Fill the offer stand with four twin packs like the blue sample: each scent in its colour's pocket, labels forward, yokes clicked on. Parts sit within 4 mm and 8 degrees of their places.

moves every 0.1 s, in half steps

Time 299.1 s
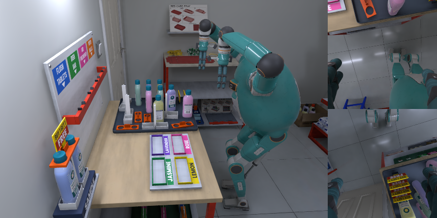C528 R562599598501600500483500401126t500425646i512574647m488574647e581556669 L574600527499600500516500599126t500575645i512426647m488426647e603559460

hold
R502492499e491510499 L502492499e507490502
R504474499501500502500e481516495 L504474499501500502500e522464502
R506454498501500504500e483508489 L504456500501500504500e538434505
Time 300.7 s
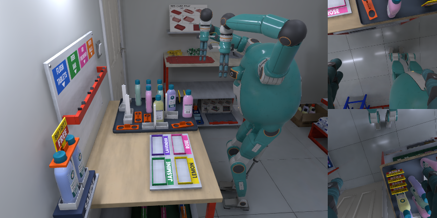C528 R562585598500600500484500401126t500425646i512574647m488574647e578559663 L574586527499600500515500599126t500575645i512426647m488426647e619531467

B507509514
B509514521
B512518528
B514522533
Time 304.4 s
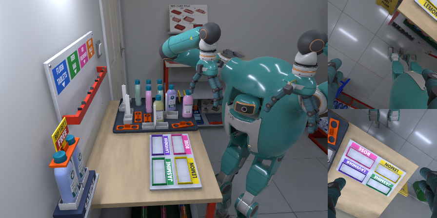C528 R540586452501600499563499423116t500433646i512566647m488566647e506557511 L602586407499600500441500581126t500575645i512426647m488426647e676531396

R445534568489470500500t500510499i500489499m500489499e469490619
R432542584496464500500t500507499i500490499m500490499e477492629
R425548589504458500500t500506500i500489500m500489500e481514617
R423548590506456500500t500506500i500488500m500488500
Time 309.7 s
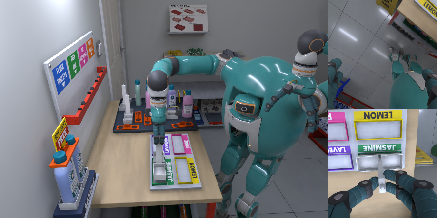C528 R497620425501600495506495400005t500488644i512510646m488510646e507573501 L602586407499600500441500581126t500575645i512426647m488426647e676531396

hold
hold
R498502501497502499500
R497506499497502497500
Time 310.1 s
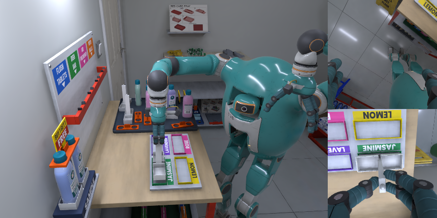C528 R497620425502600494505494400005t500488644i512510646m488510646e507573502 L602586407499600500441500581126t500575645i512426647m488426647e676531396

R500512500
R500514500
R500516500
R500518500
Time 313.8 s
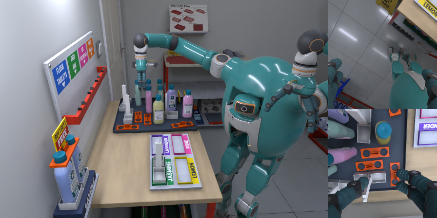C528 R472607529501600496506496400044t500469646i512530646m488530646e516563590 L602586407499600500441500581126t500575645i512426647m488426647e676531396

R473500626
R473498624503500501500
R471500625
R471502625504500500500
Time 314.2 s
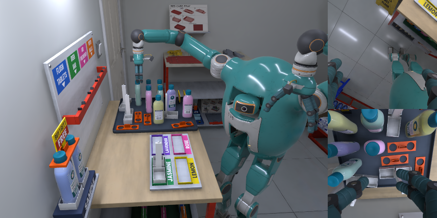C528 R466607556500600497506497400044t500469646i512530646m488530646e526560600 L602586407499600500441500581126t500575645i512426647m488426647e676531396

R474506621
R478514605
R483524584
R487528550
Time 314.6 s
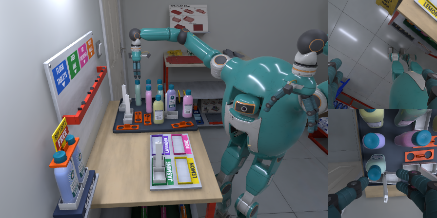C528 R460610579500600498506498400044t500469646i512530646m488530646e531558603 L602586407499600500441500581126t500575645i512426647m488426647e676531396

R493528522
R498518507
hold
hold
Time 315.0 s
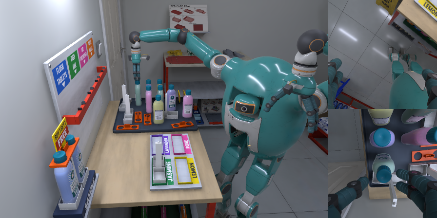C528 R459614582500600498506498400044t500469646i512530646m488530646e531558603 L602586407499600500441500581126t500575645i512426647m488426647e676530396

R499508498
R497518499t500504500i500496500m500496500
R497526499t500508498i500495499m500495499
R499530498t500503500i500497500m500497500
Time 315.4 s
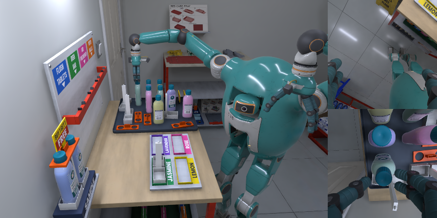C528 R459618582500600499506499400036t500474645i512527646m488527646e531558603 L602586407499600500441500581126t500575645i512426647m488426647e676530396

R500526500t500509500i500491500m500491500
R500520500t500509501i500489501m500489501
R500512500t500504499i500497500m500497500
Rt500514495i500490497m500490497
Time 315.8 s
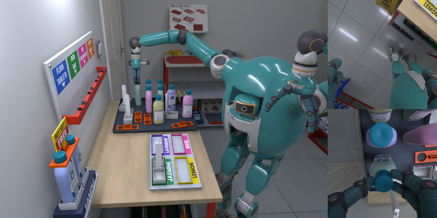C528 R459621582500600499506499400024t500479646i512520647m488520647e531559603 L602586407499600500441500581126t500575645i512426647m488426647e676530396

Rt500524489i500483493m500483493
Rt500528486i500479491m500479491
Rt500526487m500479491
Rt500526487i500478491m500477491
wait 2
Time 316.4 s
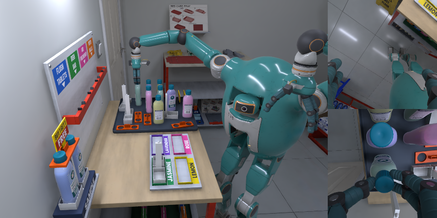C528 R459622582500600499506499400020t500482644i512519646m488520646e531559603 L602586407499600500441500581126t500575645i512426647m488426647e676530396

R500486500
R499468498
R501448491
R501434480
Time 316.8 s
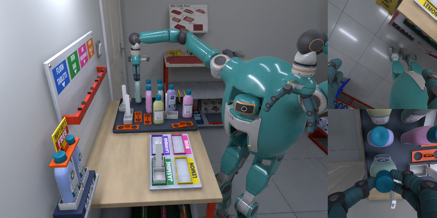C528 R459615581500600499506499400020t500482644i512519646m488520646e531558603 L602586407499600500441500581126t500575645i512426647m488426647e676530396

R503436452
R504448421
R506464393
R510476376
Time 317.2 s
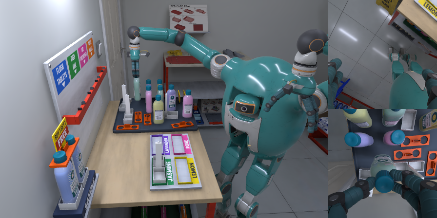C528 R461604562500600499506499400020t500482644i512519646m488520646e526560599 L602586407499600500441500581126t500575645i512426647m488426647e676530396

R514488370e455512462
R515494372
R516494369498500501500
R521496370
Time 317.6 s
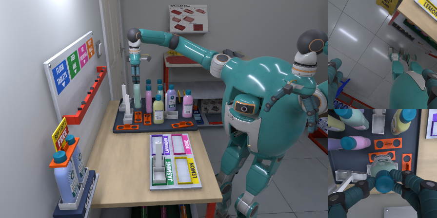C528 R465602534500600499506499400020t500482644i512519646m488520646e515563589 L602586407499600500441500581126t500575645i512426647m488426647e676531396

R523496371
R526496372
R528496373497500499500
R528494373e460504413
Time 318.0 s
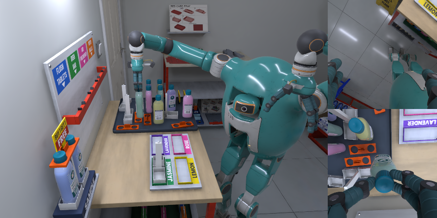C528 R471602506501600498506498400020t500482644i512519646m488520646e505566573 L602586407499600500441500581126t500575645i512426647m488426647e676531396

R531496375e467498408
R535496373e473498403
R537496374e481496400
R540496375498500501500
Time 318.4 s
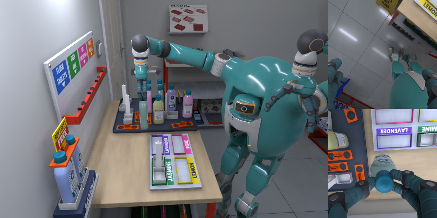C528 R478601482501600498506498400020t500482644i512519646m488520646e499565551 L602585407499600499441500581126t500575645i512426647m488426647e676530397

R543500377
R543504378
R546510380
R547516383498500501500
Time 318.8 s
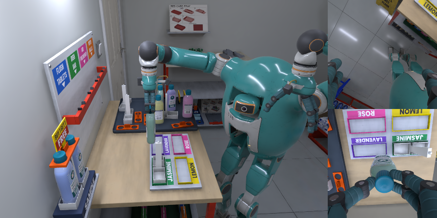C528 R488602456501600498506498400020t500482644i512519646m488520646e499566527 L602586407500600500441500581126t500575645i512426647m488426647e676530396

R543524400e519506416
R534534421e518508435
R521534453497500499500
R511528479
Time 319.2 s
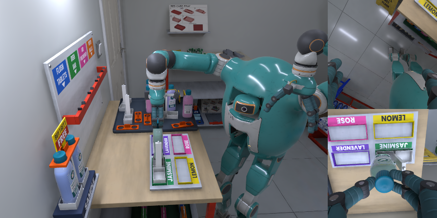C528 R496609438502600498506497400020t500482644i512519646m488520646e503568512 L602586407499600500441500581126t500575645i512426647m488426647e676531396

R502516495
hold
R500498500
hold
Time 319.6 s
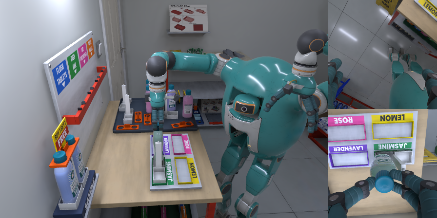C528 R496611437502600497506497400020t500482644i512519646m488520646e503569512 L602586407499600500441500581126t500575645i512426647m488426647e676531396

hold
R500502494
R501508487502498499500
R501514487
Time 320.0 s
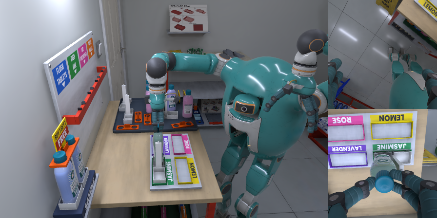C528 R496612436502600498506498400020t500482644i512519646m488520646e504570510 L602586407499600500441500581126t500575645i512426647m488426647e676531396

R500518496
R500522500
R501524502
R500522500
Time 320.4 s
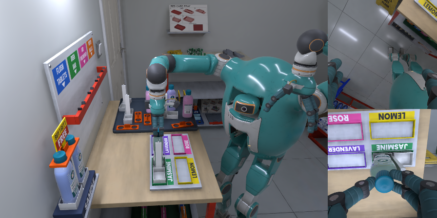C528 R496617435502600498506498400020t500482644i512519646m488520646e503572509 L602586407499600500441500581126t500575645i512426647m488426647e676531396

R500516500
R502508499
hold
R500502500
hold
R500504500t500520492i500483494m500482494
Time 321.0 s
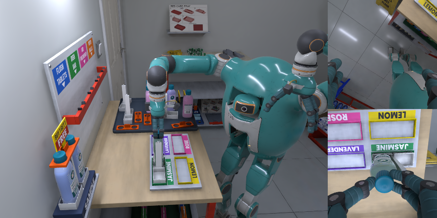C528 R496619435502600498506498400021t500482644i512519646m488520646e503573510 L602586407499600500441500581126t500575645i512426647m488426647e676531396

Rt500507497i500494498m500494498
Rt500499500i500501500m500501500
Rt500498500i500502500m500502500
Rt500498500i500503500m500503500
hold
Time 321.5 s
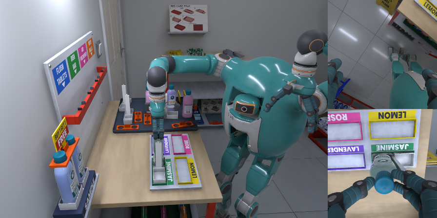C528 R496619435502600498506498400026t500479645i512522646m488523646e503574510 L602586407500600500441500581126t500575645i512426647m488426647e676531396

R500496500t500496500i500504500m500504500
R500482500t500492500i500506500m500506500
R498468501t500500501i500497501m500497501
R495454510t500508499i500494499m500493499
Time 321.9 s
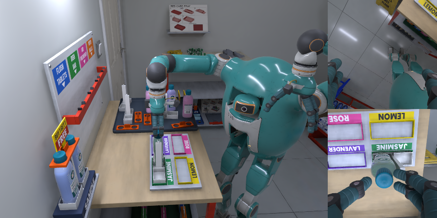C528 R496615436502600498506498400032t500475645i512525647m488525647e503572509 L602586407499600500441500581126t500575645i512426647m488426647e676531396

R490446525t500502501i500498500m500497500
R476452554t500506499i500495499m500494499
R463466583t500498501i500499501m500500501e481482578
R451486607500500500500e477490601
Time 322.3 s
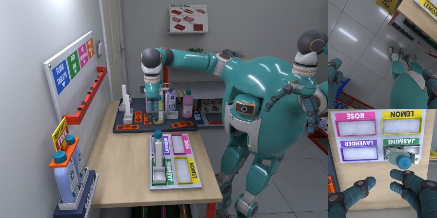C528 R491606446502600498506498400022t500480645i512520646m488520646e501567519 L602586407499600500441500581126t500575645i512426647m488426647e676531396

R447498619m500501500
R445508624500500500500
R447504623
R447506623
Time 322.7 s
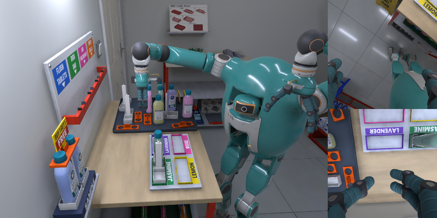C528 R477607476501600497507497400025t500478646i512521647m488520646e497568544 L602586407499600500441500581126t500575645i512426647m488426647e676531396

R446506621e515496599
R444508622
R447506623
R447508623
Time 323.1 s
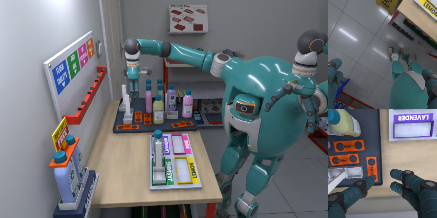C528 R465608503501600496507496400025t500478646i512521647m488521646e501568565 L602586407499600500441500581126t500575645i512426647m488426647e676530396

R444506622500498500500
R446508621
R449510618
R455518601
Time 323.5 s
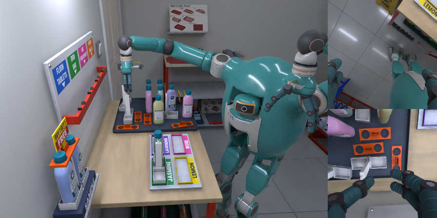C528 R453610528501600496507496400025t500478646i512521647m488521646e507568578 L602586407499600500441500581126t500575645i512426647m488426647e676530396

R464528578
R477532547501500502500
R491530521
R498518505
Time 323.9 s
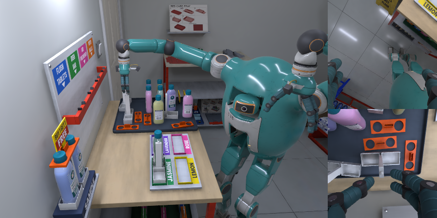C528 R449617537500600496507496400025t500478646i512521647m488521646e509570583 L602586407499600500441500581126t500575645i512426647m488426647e676530396

hold
hold
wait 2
R500512500
R502524499t500504500i500496500m500497501e501496502
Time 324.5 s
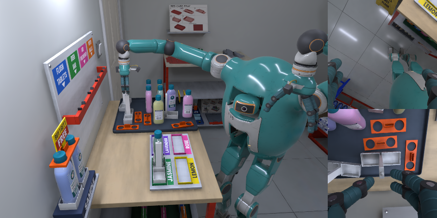C528 R449617537500600496507496400025t500478646i512521647m488521646e509570583 L602586407499600500441500581126t500575645i512426647m488426647e676530396

R500534500t500504499i500496499m500498500e501498502
R500536500t500503500i500496500m500497500e502508506
R500534500t500505500i500494500m500494500
R501528502m500495500
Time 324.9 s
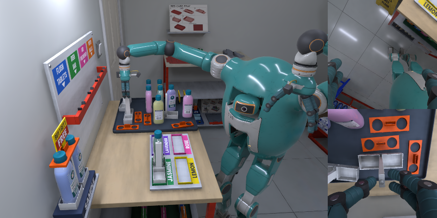C528 R449625537500600496507496400017t500482645i512516647m488517647e509571583 L602586407499600500441500581126t500575645i512426647m488426647e676531396

R500516500t500505500i500495500m500495500
Rt500502499i500498499m500498499
Rt500507497i500494498m500494498
Rt500512495i500490496m500491496
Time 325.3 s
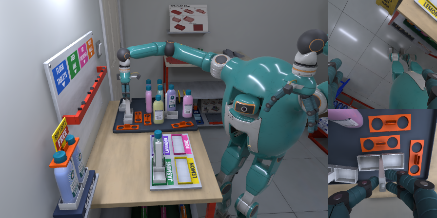C528 R449627537500600496507496400009t500486645i512512647m488513646e509572584 L602586407499600500441500581126t500575645i512426647m488426647e676531396

Rt500514494i500488495m500489496
hold
hold
R500484500
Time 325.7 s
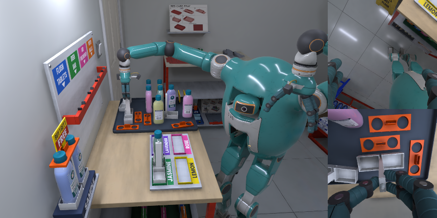C528 R449627537500600496507496400005t500489644i512510646m488511646e509572584 L602586407499600500441500581126t500575645i512426647m488426647e676531396

R500466500
R500436500
R502412499
R511402489
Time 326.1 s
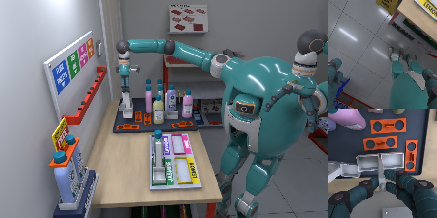C528 R449614537500600496507496400005t500489644i512510646m488511646e509569583 L602586407499600500441500581126t500575645i512426647m488426647e676531396

R523408476
R541420456499500498500
R557434437e499476485
R572452421
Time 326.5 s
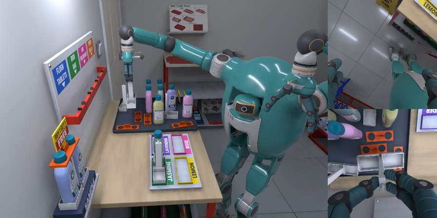C528 R458597528501600495508495400005t500489644i512510646m488511646e508564579 L602586407499600500441500581126t500575645i512426647m488426647e676531396

R581466409
R582480402
R581488398
R579498394
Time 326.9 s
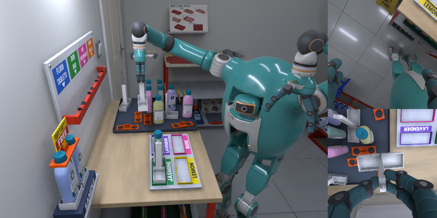C528 R476592508500600496508496400005t500489644i512510646m488511646e505562572 L602586407500600500441500581126t500575645i512426647m488426647e676530396

R579502393497502499500e478492438
R574508392
R572510391
R568514388
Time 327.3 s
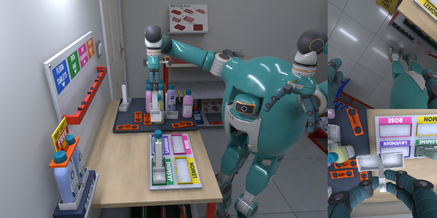C528 R493593485500600496507496400005t500489644i512510646m488511646e501562556 L602586407499600500441500581126t500575645i512426647m488426647e676530397

R566516387
R563520386e495498397
R559522387e503498396
R557528386e508504394
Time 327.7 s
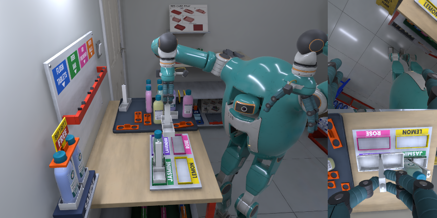C528 R507597460501600496507496400005t500489644i512510646m488511646e499562533 L602586407500600500441500581126t500575645i512426647m488426647e676530396

R552536386497500499500e515510394
R547546388
R543550395
R534564416498500501500
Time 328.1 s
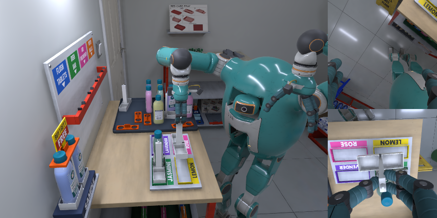C528 R517605439502600496506496400005t500489644i512510646m488511646e504565510 L602586407499600500441500581126t500575645i512426647m488426647e676531396

R524570439
R512558465
R503540486
R499520498
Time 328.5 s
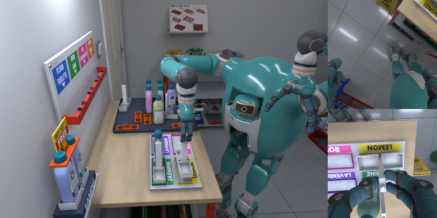C528 R522618427501600495506495400005t500489644i512510646m488511646e507572502 L602586407499600500441500581126t500575645i512426647m488426647e676531396

hold
R500498500498500501500
hold
R500500500
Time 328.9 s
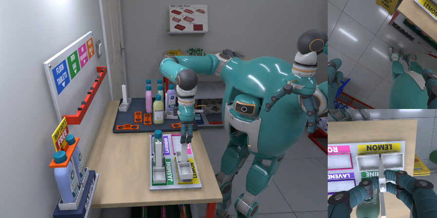C528 R522620427501600494506494400005t500489644i512510646m488511646e506572503 L602586407499600500441500581126t500575645i512426647m488426647e676531396

R500504500501504502500
R500506500501506502500
R502510499501504502500
R500514500
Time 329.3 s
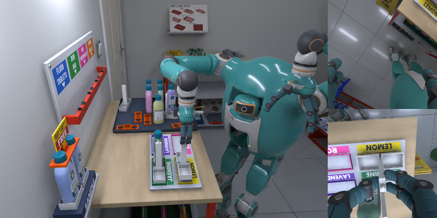C528 R521621427500600495503495400005t500489644i512510646m488511646e507573502 L602586407499600500441500581126t500575645i512426647m488426647e676531396

R500516500
R500518500
R500516500e500502500
R500512500
